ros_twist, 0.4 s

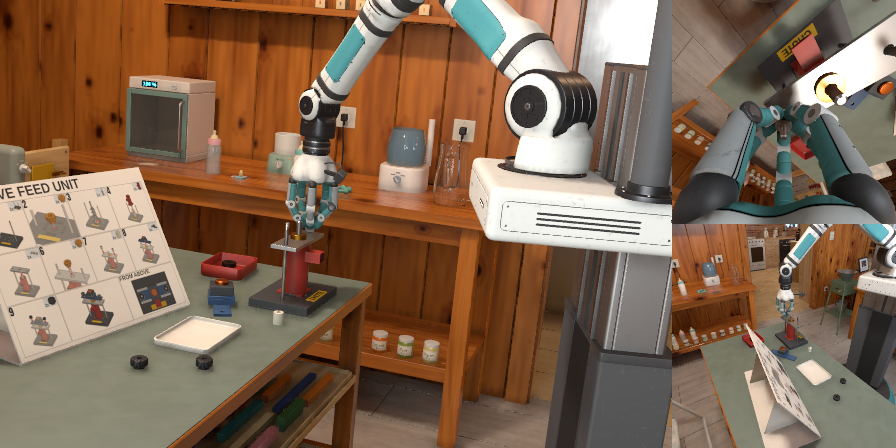R 470 -386 163, 0 0 -100, 96 -27 0, 14, tips 0 -14 146, 12 -4 146, 9 12 146, -10 13 146, -14 -5 146. Camera 313 1421 565, 6 -97 -22, -99 -7 8

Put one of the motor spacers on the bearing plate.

twist: {linear: {x: -0.001, y: 0.000, z: -0.006}, angular: {x: 0.00, y: 0.00, z: 0.00}}
gripper: {position: 0.017}
thumb: {thumb_x: 0.000, thumb_y: -0.042, thumb_z: 0.020}
index: {index_x: 0.055, index_y: -0.019, index_z: 0.035}
middle: {middle_x: 0.033, middle_y: 0.047, middle_z: 0.034}
ring: {ring_x: -0.030, ring_y: 0.053, ring_z: 0.034}
little: {little_x: -0.057, little_y: -0.021, little_z: 0.038}
